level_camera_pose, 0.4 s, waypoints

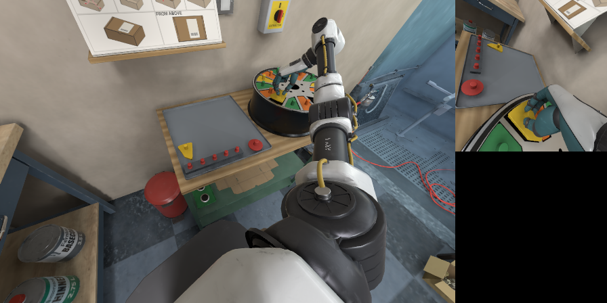R 262 369 630, 0 100 0, -97 0 24, 9, tips 15 35 124, 24 59 125, 6 59 125, -10 40 61, -21 38 55. Base. Head -40 49. Camera 1371, 4 80 60, 100 -5 0
R565592407500600500403500524009t500500500i500500500m500500500r500500500l500500500 B500500500 E500500

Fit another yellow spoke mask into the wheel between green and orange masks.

R565593407500600500403500524000t501512496i499495499m500494498l501500500
